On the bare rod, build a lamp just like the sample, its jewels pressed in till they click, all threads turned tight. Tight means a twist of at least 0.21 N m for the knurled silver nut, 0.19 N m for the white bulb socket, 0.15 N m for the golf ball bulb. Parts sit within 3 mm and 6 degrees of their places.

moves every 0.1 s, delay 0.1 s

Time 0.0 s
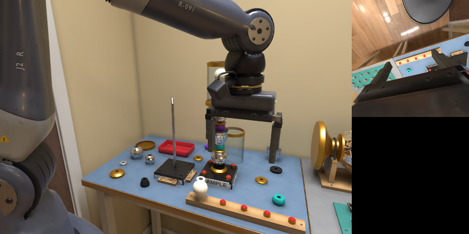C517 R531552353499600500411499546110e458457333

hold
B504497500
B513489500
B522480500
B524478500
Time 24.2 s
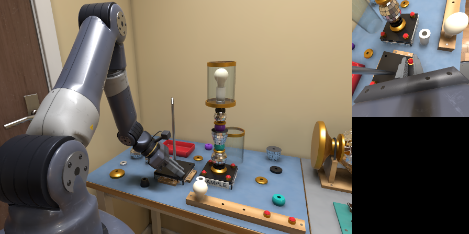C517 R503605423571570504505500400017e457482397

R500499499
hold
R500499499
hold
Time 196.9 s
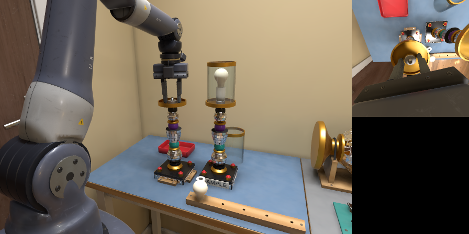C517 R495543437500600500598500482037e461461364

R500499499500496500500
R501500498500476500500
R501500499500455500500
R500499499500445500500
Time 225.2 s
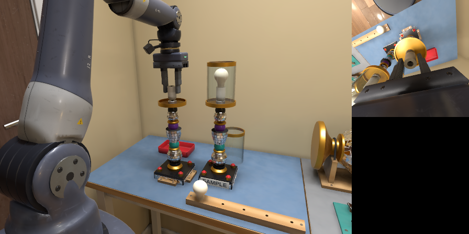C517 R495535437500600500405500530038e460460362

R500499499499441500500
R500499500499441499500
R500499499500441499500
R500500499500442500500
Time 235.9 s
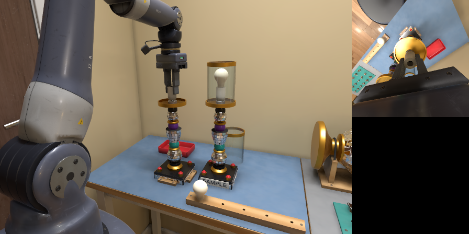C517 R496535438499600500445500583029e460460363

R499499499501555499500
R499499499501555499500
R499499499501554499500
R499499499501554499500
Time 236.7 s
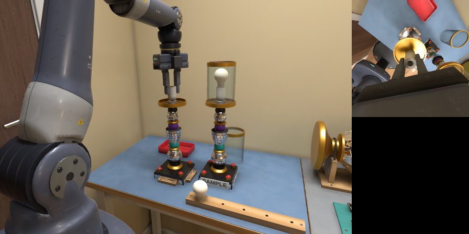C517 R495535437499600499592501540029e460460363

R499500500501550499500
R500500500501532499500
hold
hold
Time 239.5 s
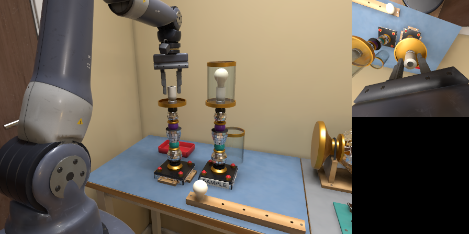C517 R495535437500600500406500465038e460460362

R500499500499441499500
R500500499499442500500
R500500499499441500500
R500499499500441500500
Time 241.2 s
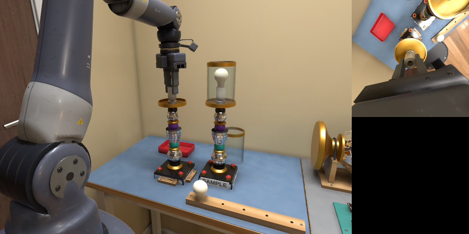C517 R495535437500600500542500409029e460460362

R500500499501554500500
R500500499501555500500
R500500499501555500500
R500500499501555500500
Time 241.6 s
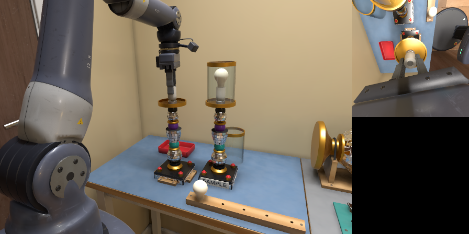C517 R495535437500600499462499408029e460460363

R500500499502554500500
R500500499502555500500
R500500499502555500500
R500500499502554500500
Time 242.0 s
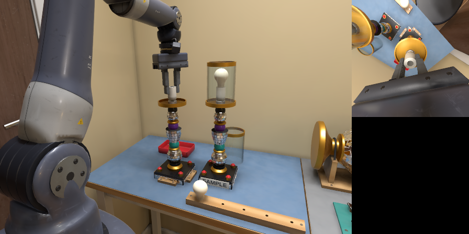C517 R495535437500600499406499465029e460460363

R500500499502555499500
R500500499502555499500
R500500499501554499500
R500500499501555499500
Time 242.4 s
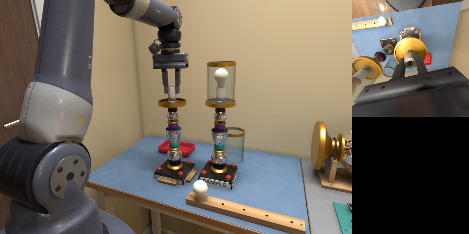C517 R495535437499600500411500545029e460460363

R500500499501555499500
R499500499501554499500
R499500499501554500500
R499500499501554500500
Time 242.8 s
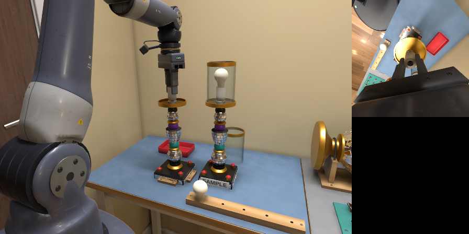C517 R495535437500600500472500596029e460460363

R499500499501555500500
R499500499501556500500
R499500499501555500500
R499500499501554499500
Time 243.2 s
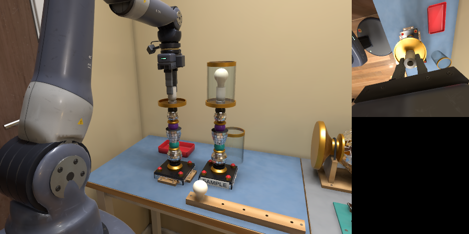C517 R495535437499600499552501585029e460460363

R500500499501554499500
R500500499501555499500
R500500499501555499500
R500500499501551499500
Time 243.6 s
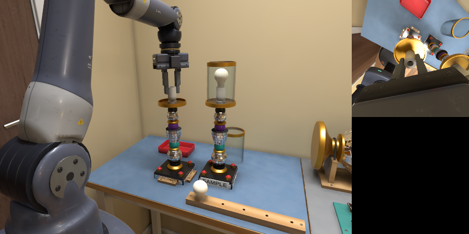C517 R495535437499600499598501520029e460460363

R500500499501531499500
R500500499501512499500
hold
hold
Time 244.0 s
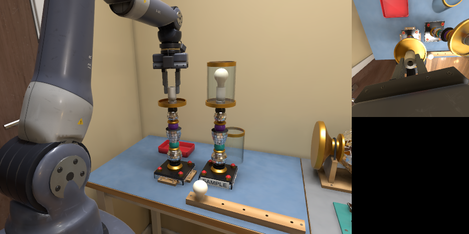C517 R495535437499600499598501481029e460460363

R500500499501500499510
R500500499501500499509
hold
R500499500
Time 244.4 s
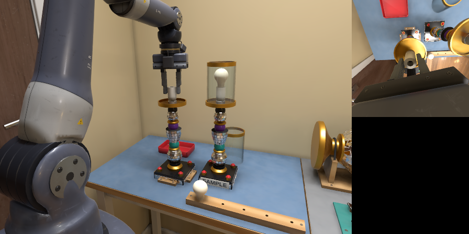C517 R495535437499600500598501481038e460460362

R500499500500496499500
R500500500500477499500
R500500499500458500500
R501499499500449500500
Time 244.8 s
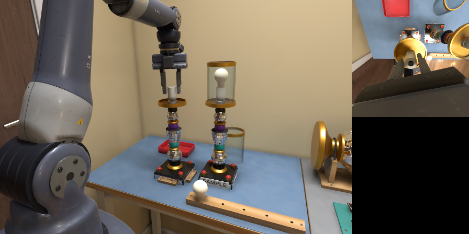C517 R495536437500600500600500505038e460460362

R501499499500447500500
R500499499500446500500
R500500499500447500500
R500500499499447499500
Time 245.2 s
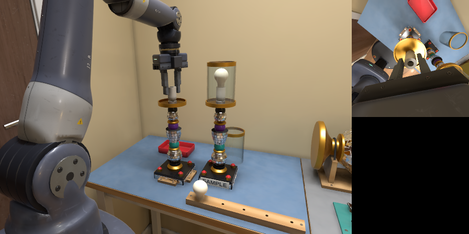C517 R495535437500600500566500575038e460460362

R500500499499447499500
R500499500500447500500
R500499499500447500500
R500499499499447500500
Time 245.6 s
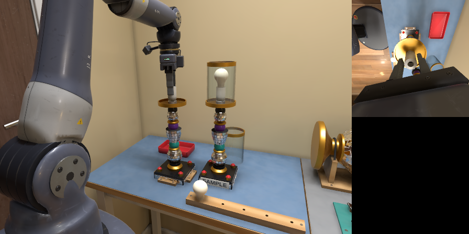C517 R495535437500600500492500600038e460460362

R500500499499446500500
R501500500500447500500
R500499499500448500500
R500499499500447499500
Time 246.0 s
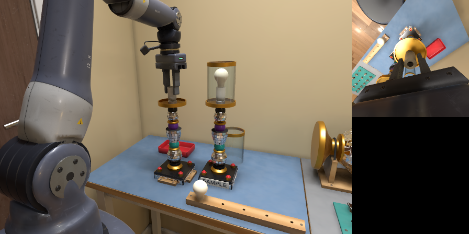C517 R495536437500600500430500571038e460460362

R500500499500450499462
R500500499499469500500
R500499499499489500500
R500499499500498500500
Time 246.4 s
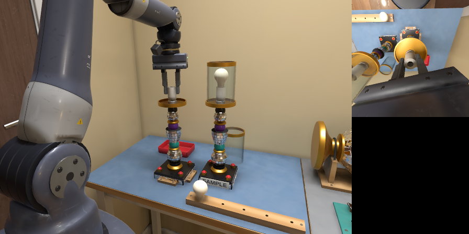C517 R495535437500600500401500511029e460460362

hold
hold
R500499499500522500500
R500499499501543500500
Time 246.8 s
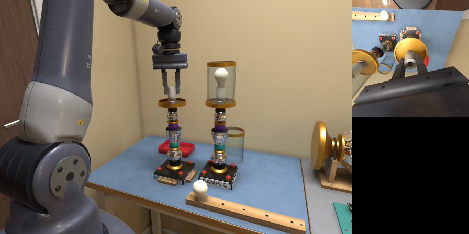C517 R495535437500600500401500515029e460460362

R500499499501550500500
R500499500501550500500
R500499499501551500500
R500499499501551500500
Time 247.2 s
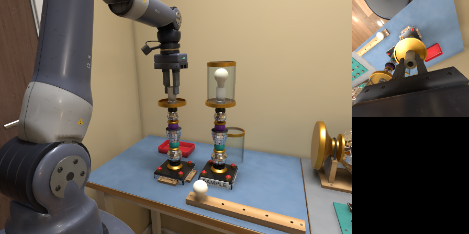C517 R495536437500600499438501578029e460460363

R500499499501551500500
R500499499502551500500
R500500499502551500500
R500500499502547500500
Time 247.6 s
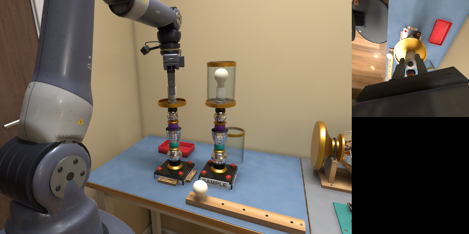C517 R495536437500600499510501599029e460460363

R500499499502529500500
hold
R500499499501502499500
hold
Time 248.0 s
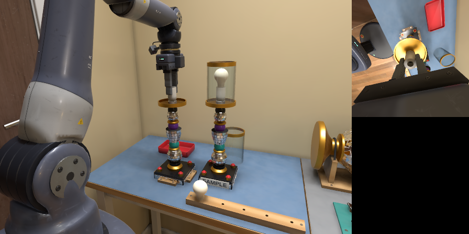C517 R495536437500600499544501590029e460460363

hold
R500499499502509499500
R500499499502516499500
R500499499501512500500
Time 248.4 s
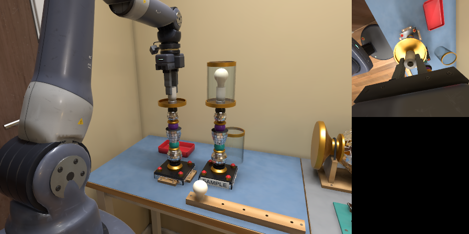C517 R495536437500600499553501585029e460460363

R500499499501505500500
hold
hold
R500499499501501499512
hold
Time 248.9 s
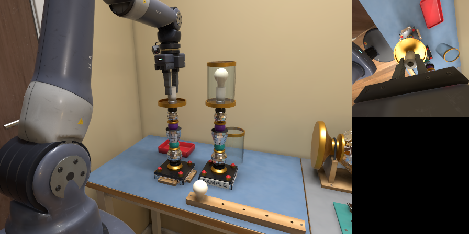C517 R495536437500600499556501583029e460460363

hold
R500500499501501500500
hold
hold
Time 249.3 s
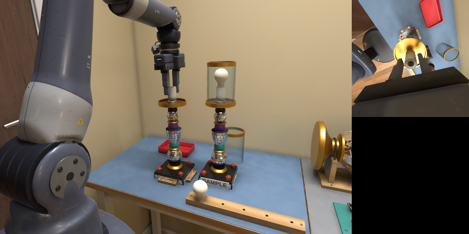C517 R495536437500600500557500582041e460460362

R502489498500498500500
R504479496500495499500
R508475492499490498500
R513477487498484497522
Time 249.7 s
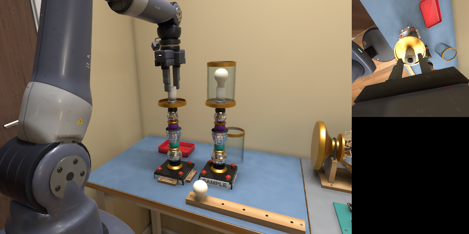C517 R496530436501600500553499585041e459459360

R517484481498477497500
R519493475499471497500
R518507470499469499500
R516519467499468500500
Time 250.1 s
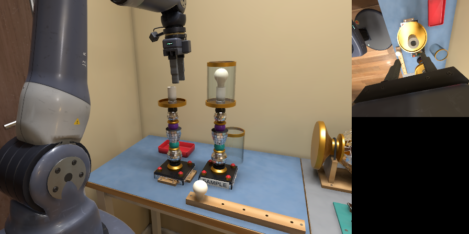C517 R504525427505600500518499598063e458457354

R514529466500467501500
R512536466499466502500
R510539469499466501500
R509542472499466500500
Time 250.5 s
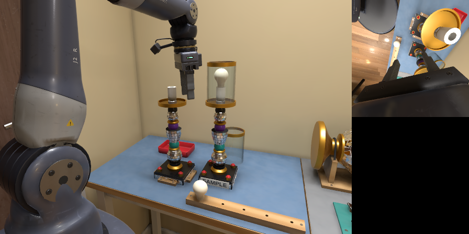C517 R509539413503600501468500595063e458456348

R508543474500465499500
R507545477500465499500
R507547479499464500500
R508549482498465500500
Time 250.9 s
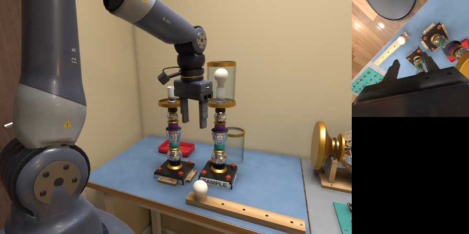C517 R512558402502600503425500566063e462456349

R507550484498467500500
R506547486498471501500
R505541488498477501500
R504534492499483500500
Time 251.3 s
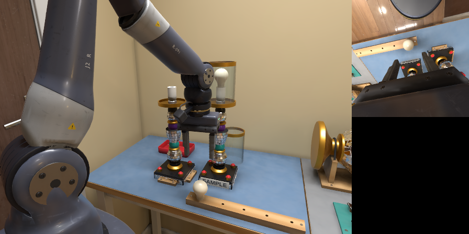C517 R515577396500600501404500530063e470460354

R502523495500490499500
R501514498500496499500
R500505499500499500500
R499501499
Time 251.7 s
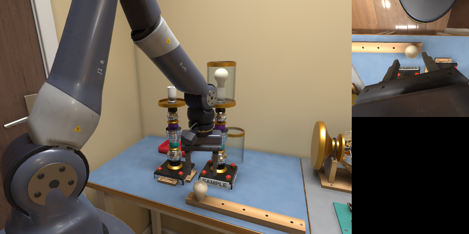C517 R516589394500600500401500513063e477463359

R499499499500500500500
hold
R500502500
R499511500
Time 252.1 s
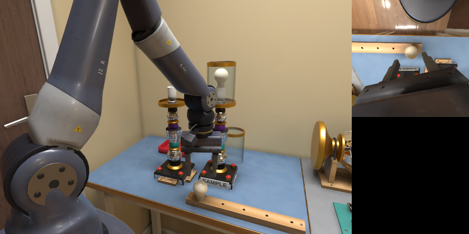C517 R516589394500600500401500512063e477464359

R498521500
R498527500
R498526501
R498520500
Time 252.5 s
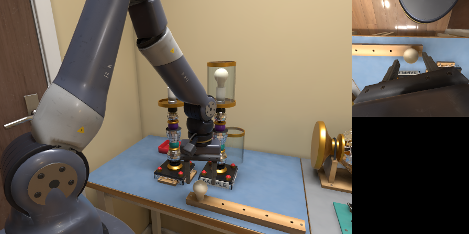C517 R515597394500600500401500512063e481467363

R499513499
R500506499
hold
hold
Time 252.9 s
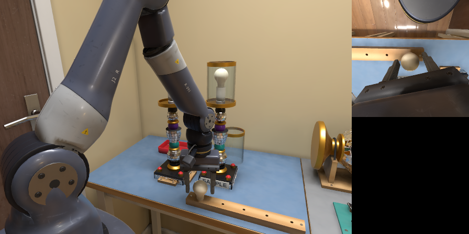C517 R515603394500600500401500513063e485470367

R500499500500500500475
hold
hold
hold
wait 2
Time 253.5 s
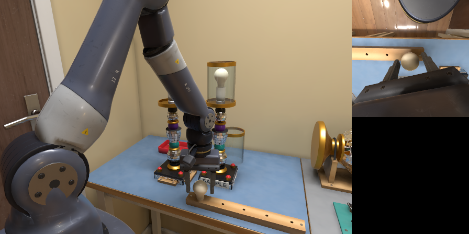C517 R515603394500600500401500513056e485470367

hold
hold
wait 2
R500490500500499500500
R499478501500497500500
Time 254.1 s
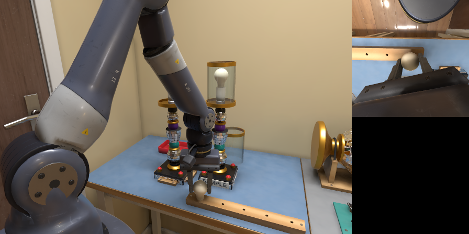C517 R515603394500600500401500513043e485470367

R498466503500491500500
R496459506500485500500
R494451511500477500500
R492447514499470500500
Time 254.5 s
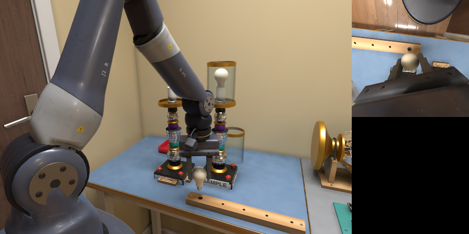C517 R514587396500600500400500495043e473462358

R492445516499467500500
R491444517500467500500
R490444517500468500500
R489444518500468500500
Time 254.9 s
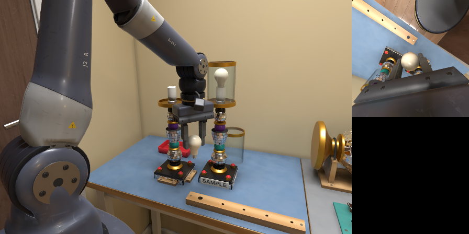C517 R510563404500600500414500448043e462457350

R488443518500468500500
R488444517500469501500
R489446517499468500500
R489449517499466500500
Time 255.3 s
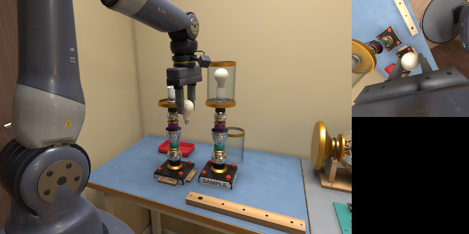C517 R505538411500600500449500414043e456455346

R488454519500465500500
R488460521500464500500
R489469526500463500500
R489478531500463501500
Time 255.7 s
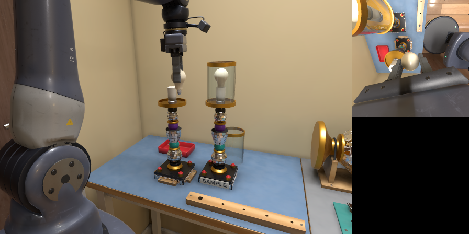C517 R501520419500600500493500400043e455455348

R490489534500466501500
R491497532500470500500
R493502524500479500500
R496505513500488500500
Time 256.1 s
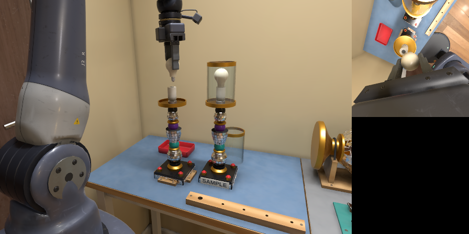C517 R496514433500600500544500410043e458458358

R499506506501494500500
R500504501
R500502499
R500500499500500500500
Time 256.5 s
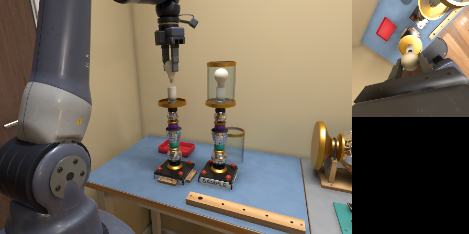C517 R495517437500600500554500416043e459459361

hold
hold
R500504499
R500508499
R500506499
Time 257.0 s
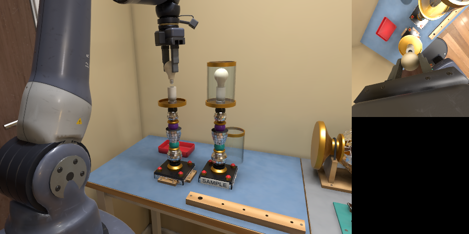C517 R495518437500600500554500416043e459459361

R500503499500501500500
R500502499500508500500
R500503499500515500500
R500503499500518500500
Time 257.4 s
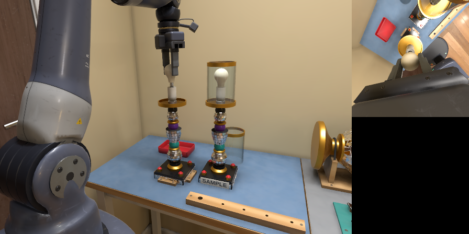C517 R495520437500600500550500413043e459459361

R500503500501518500500
R501502500501518500500
R501502499500518500500
R500502499500518500500
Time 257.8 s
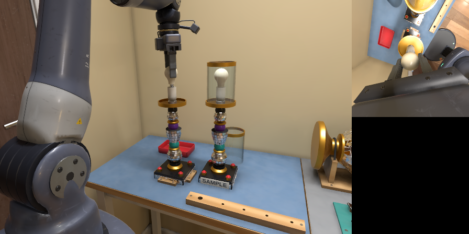C517 R495521437500600500521500402043e459459361

R500502499500517500500
R500502499500510500500
R500502499500504500500
hold
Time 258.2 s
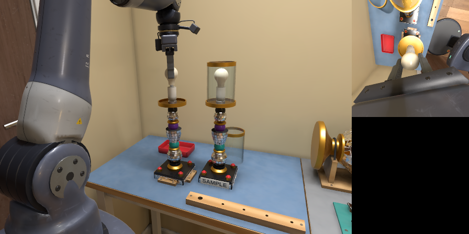C517 R495522437500600500502500400043e459459361

hold
R500502499500522500500
R500502499500545500500
R500502499500553500500
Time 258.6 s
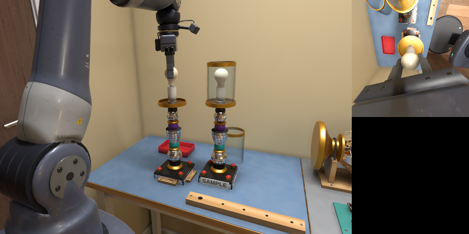C517 R495522437500600500479500402043e459459361

R500502499501554501500
R500502499501554501500
R500501499501554500500
R500501499500553500500
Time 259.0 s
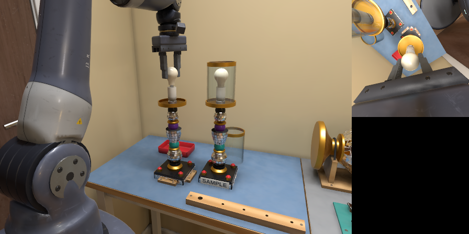C517 R495522438500600500420500441043e459459361

R500501498501554500500
R500501498501554500500
R500501498500555500500
R499501499500554500500
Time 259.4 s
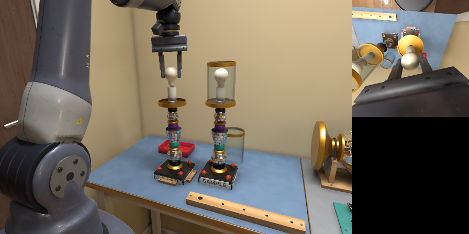C517 R495522438500600500402500518043e459459361

R499501498500554500500
R499501498501553501500
R499501499501554501500
R499501499501555501500
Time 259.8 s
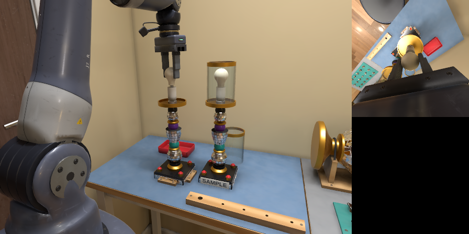C517 R495522437500600500444500583043e459459361

R499501499501554501500
R499500499501555501500
R499500499501555500500
R499500499502554500500
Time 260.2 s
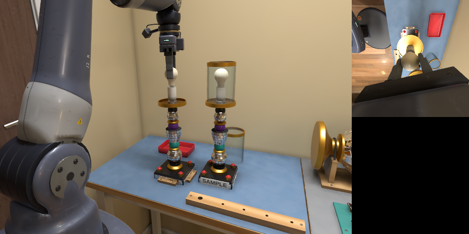C517 R495522437500600499533501594043e459460361

R499500499502554500500
R499500500502554500500
R499500500501554499500
R499500499501554499500
